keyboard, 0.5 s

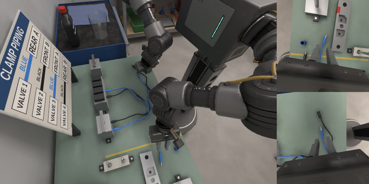R 41 608 556, -17 92 35, 90 0 44, 24. L 125 609 125, 7 92 -39, -98 0 -17, 24. Camera 680, 3 83 56, 100 -4 0

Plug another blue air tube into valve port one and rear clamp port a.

R> a6 f17 w7 e2 L> f17 s9 e3
